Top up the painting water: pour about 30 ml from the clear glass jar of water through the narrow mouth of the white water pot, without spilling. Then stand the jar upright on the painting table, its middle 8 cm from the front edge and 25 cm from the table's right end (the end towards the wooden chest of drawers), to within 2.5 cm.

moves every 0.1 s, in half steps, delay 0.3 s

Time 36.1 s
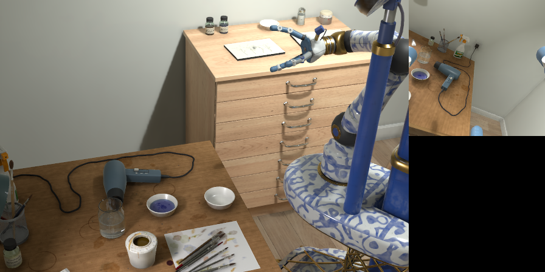C533 R562696672404508473473503596142t500418647i571541647m429541647e637668612

hold
R491502499501500498500
R479506495503500495500
R454514490506498487500t500502501i497498501m503498501
R427522483509498480500t500508503i490494504m510494504
R408530478512498476500t500502501i498499501m502499501
R403534472513498475500t500509502i489493503m511493503
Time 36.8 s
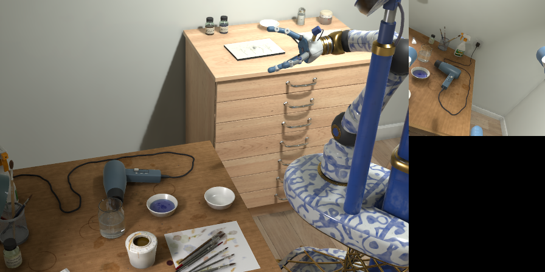C533 R557697671405512473473501596142t500418647i570541647m430541647e637668612

R401534468513496475500t500498498i503502498m497502498
R400536465512496476500t500502500i496498501m504498501
R402538462512498479500t500510501i486492502m514492502
R405538458511498481500t500500499i502501499m498501499
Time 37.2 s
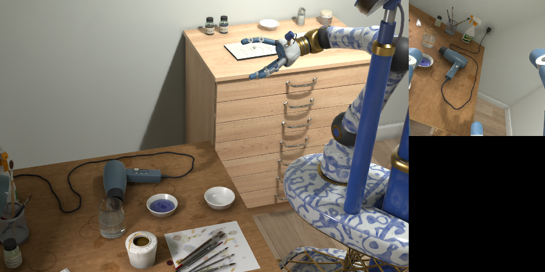C533 R538705665409532472470498595128t500426649i562535650m438535650e635666614

R408538453511498481500t500507501i493496501m507496501
R409540452510498482500t500495498i509505496m491505496
R410542447510498485500t500501499i502501498m498501498
R414542445509498487500t500508500i493496500m507496500
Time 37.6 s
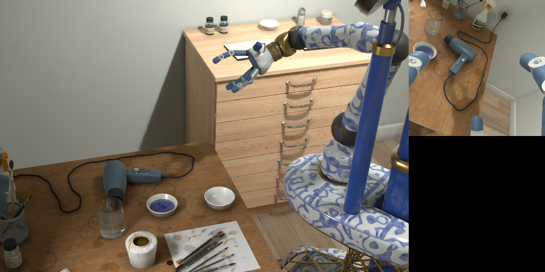C533 R519713657416547473467495594123t500428648i559534650m441534650e630663621

R416544442511498488500t500500499i503502499m497502499
R418546439510498490500t500497499i503502498m497502498
R421546435508498491500
R426546434507498493500t500498499
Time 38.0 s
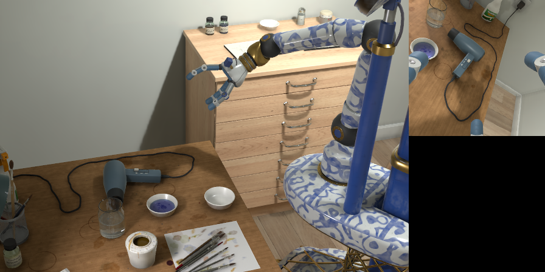C533 R501722645422558475464492593115t500434648i557533649m443533649e621661632

R430544429506498495500
R429544427505498496500i499500500m501500500
R431544421506496499500i499500500m501500500
R433546417506496502500
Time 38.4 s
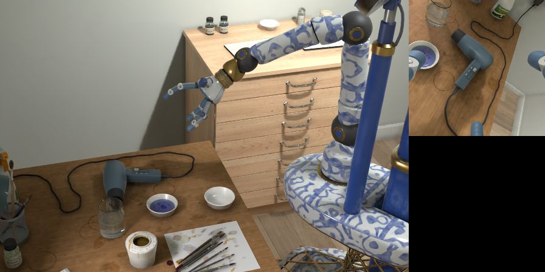C533 R486732632426564477462489592128t500428647i563536647m437536647e607661646

R439548416505496503500
R444548415505498503500i500499500m500499500
R447548415504498505500t500501500
R449546411503496507500
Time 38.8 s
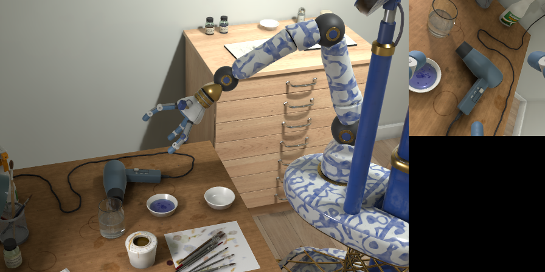C533 R472741615427564477459486590127t500428646i562536647m438536647e589666646

R451546413503496507500
R455546410503498509500
R461544412502498511500
R467540421500498510500
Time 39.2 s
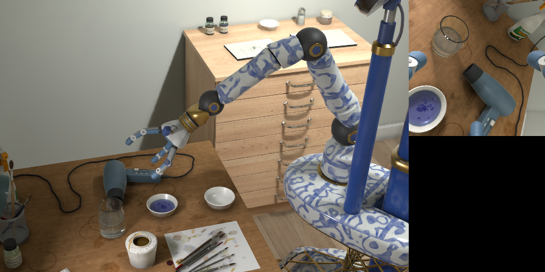C533 R461751597426563476457483589126t500429647i562535647m438535647e577672632

R475530441500498507500
R484520460501498506500
R492510480
R496504492
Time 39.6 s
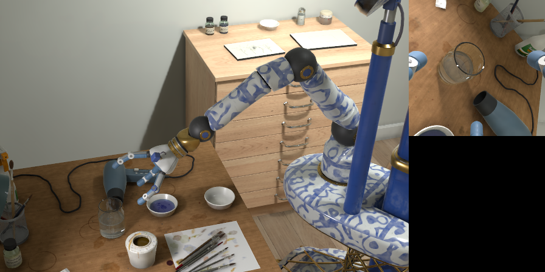C533 R454759581423558476457480588126t500429647i562535647m438535647e570681618

hold
hold
R500502500i499500500m501500500
R493510500t500502501i496498501m504498501
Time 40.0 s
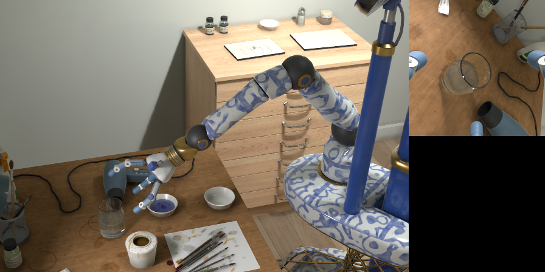C533 R453761578422557476457479588126t500429647i562535647m438535647e569683615

R483522500t500508501i490494502m510494502
R470538501t500502500i499500500m501499500
R463550501t500508501i489494501m511494501
R461554500t500498499i501501499m499501499
R462552498t500501499i499499499m501500499
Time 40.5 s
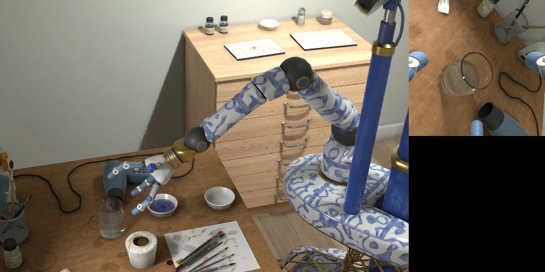C533 R451764578422557476457479588115t500433647i557532648m443532648e565686615

R467546499t500499499i500500499m500500499
R471542497t500507501i490494500m510494500
R476534496t500502500i499500500m501500500
R480526494t500505500i496498500m504498500
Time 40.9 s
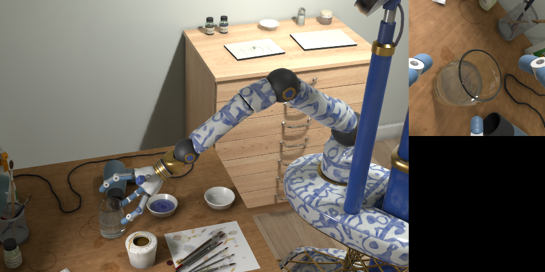C533 R443775578422558476457479588112t500435647i555531647m445532647e556696614

R486516495t500500499i504503499m496503499
R492510497
hold
R500500500t500499500i502501500m498501500
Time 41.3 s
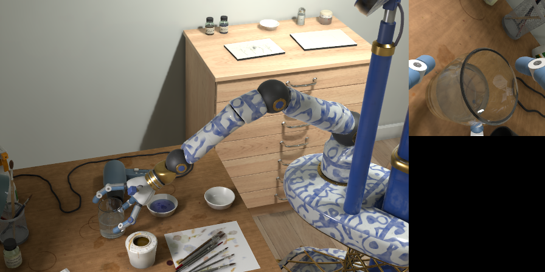C533 R438782577422558476457479588102t500439647i550529647m450529647e552703613

Rt500505500i497498500m503498500
Rt500507500i495497500m505497500
Rt500506500
Ri495497500m505497500
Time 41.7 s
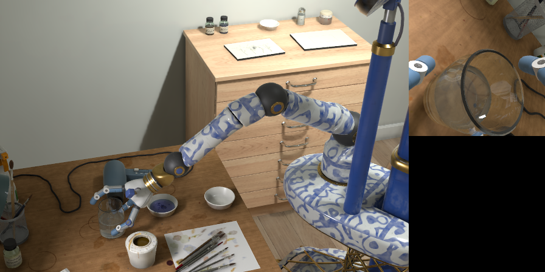C533 R437783577422557476457479588106t500439646i553531646m447531646e552703613

Ri495497500m505497500
Ri495497500m505497500
Rt500502500i496497500m500499500
Rt500503500i496497500
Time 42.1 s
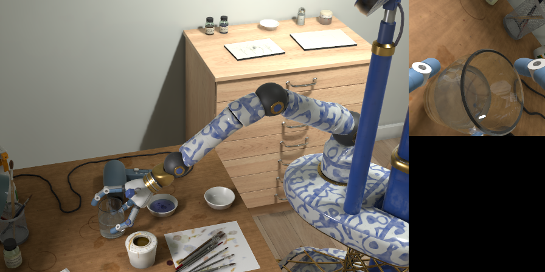C533 R437783577422557476457479588093t500445646i546527646m453528646e552703613

Rt500504500i496497500
Rt500504500i496497500
Rt500501500i500500501
Rt500511499i486492498m516491499
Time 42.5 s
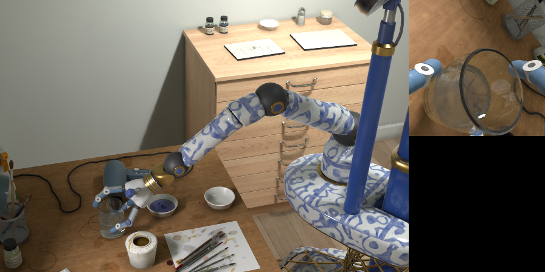C533 R437783577422557476457479588087t500447646i542524646m453527646e552703613

Rt500523497i472484492m530483494
Rt500533492i462478484m540477486
Ri466480486m537477487
Ri469481488
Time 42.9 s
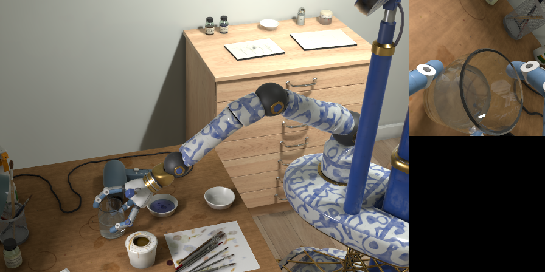C533 R437783577422557476457479588080t500450646i538522646m457526647e552703613

Ri471481488m534475487
hold
hold
R502494501502498501500
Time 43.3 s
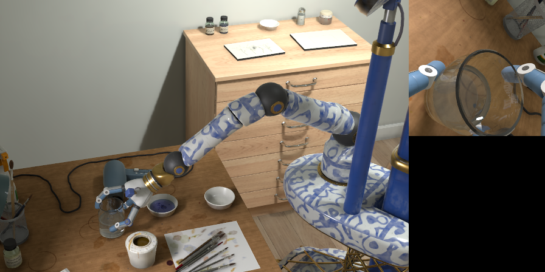C533 R437783577422557476457479588077t500451646i535521645m459526646e552703613

R502482501503496499500i471480489m533474487
R502458501506494499500
R503438499510492500500
R511436495517484497500
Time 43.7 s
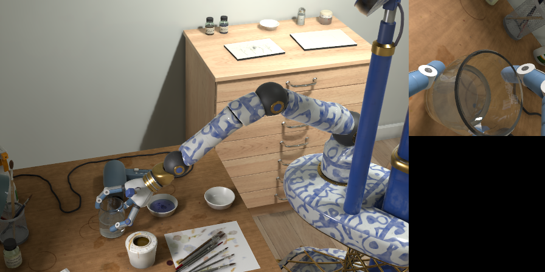C533 R437782577422558475456478587076t500450646i534521645m458526646e552702614

R517448490523476494500i474480489m534474487
R520464489526474494500
R520478485526472494500
R520486485526472494500
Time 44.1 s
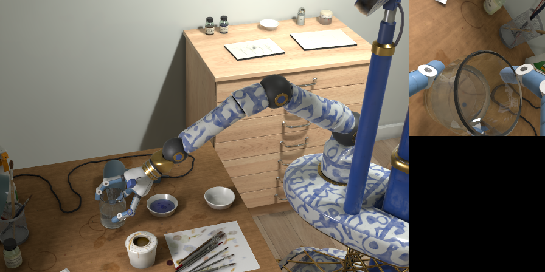C533 R439770576426562474446470579076t500450646i533521645m458525646e555696617

R521492488527474492500m533473487
R523494484527474492500
R524496480527472492500i475480490
R525496478526472494500
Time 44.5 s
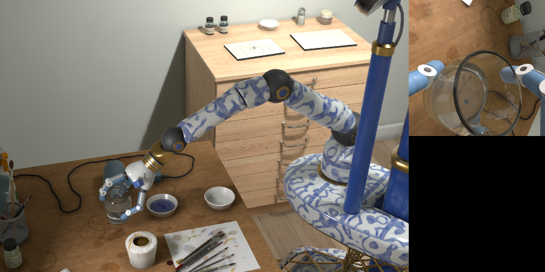C533 R443768573435571473431459559076t500450646i533520645m457524646e555695618

R524496480526474494500
R526496477526474494500i477480490
R524496475526474494500
R524498475527472492500
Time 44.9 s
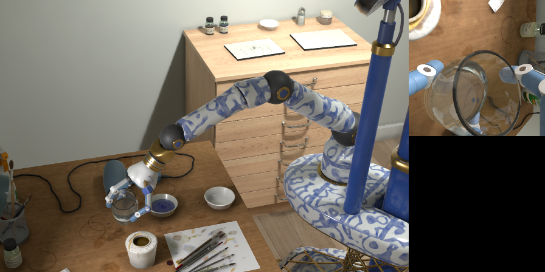C533 R449768569443579476419453536076t500449646i533520645m457523646e555696617

R525500474527472492500
R525500474526474494500
R521498476523478494500i478481491
R517498483517484497500
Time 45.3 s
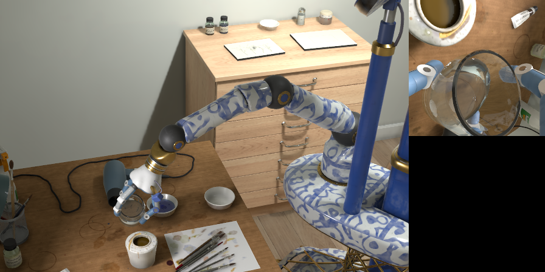C533 R454768563452585481412453509076t500449646i533519645m457523646e555699613

R510498490511490498500
hold
hold
R502496501i479481491m533473486
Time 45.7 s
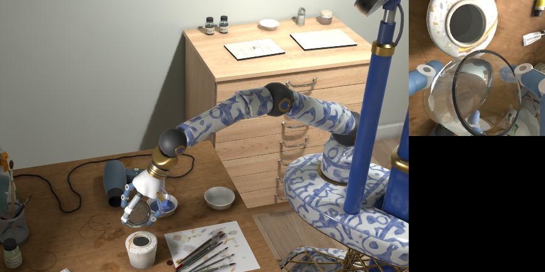C533 R457768560456589486411455492076t500449646i533519645m457523646e555701609

hold
hold
hold
Ri480482492
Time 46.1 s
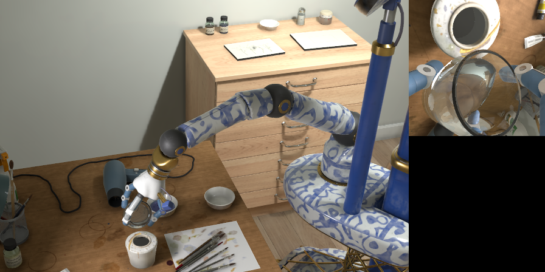C533 R458768560456589487411455491076t500449646i534519645m457523646e555702609

hold
hold
hold
hold
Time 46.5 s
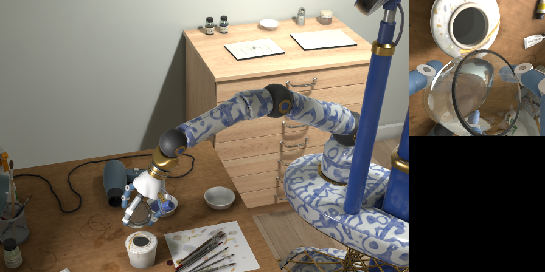C533 R458768560456589487411455491076t500449646i534519645m457523646e555702609

R502498487515500503500i481482492m532472486
R503498475530500509500
R504500473538500512500
R504502488538500512500i482482493
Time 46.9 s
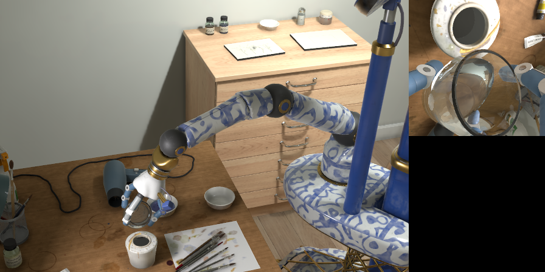C533 R457768559456589490411455490076t500449646i534519645m457523646e555703607

R502504497530500509500
R500504500522500508500
R501500503514500505500
R503498499i482484493m531471486
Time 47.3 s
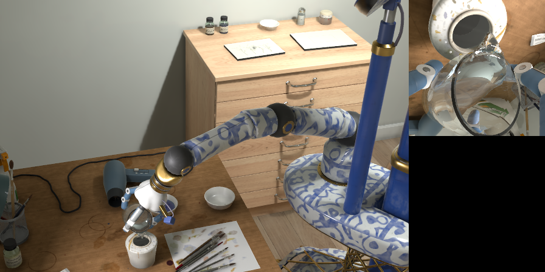C533 R458769556449585511415452478077t500448646i534518645m458523646e556713596

R501496498504502501500t500536491i466482484m539479485
R501496498504502501500
R502498497502500501500
R504494498496500499500
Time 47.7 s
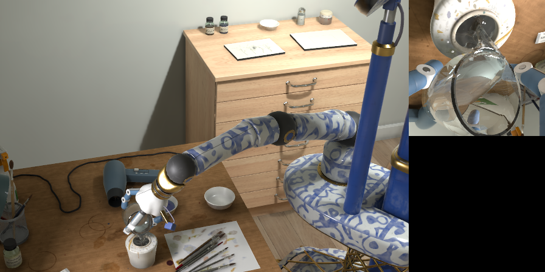C533 R457770557448583517416452475076t500449646i534518645m458523646e556716594

R501492498483500496500
R500488500470500491500
R501488503462500488500
R502486504464498489500
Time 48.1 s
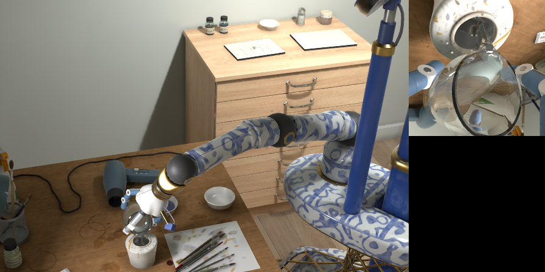C533 R458769556448584514415452477076t500449646i533520645m459525646e556715595

R500492507470498491500
R499496512476500493500
R499500509486500495500
hold
